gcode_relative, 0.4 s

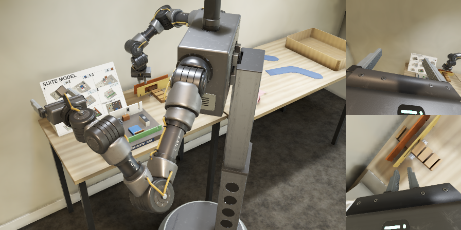R 498 -442 942, 11 -42 -90, -97 -23 0, 22. L 466 442 1406, 82 -56 -7, -56 -82 -6, 110. Base. Camera -134 1225 2022, 21 -77 -60, -97 -26 1

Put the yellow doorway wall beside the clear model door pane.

T1 G91 G1 X-21.5 Y-59.9 Z-1.8 A-0.1 B0.0 C-23.7 S22.4
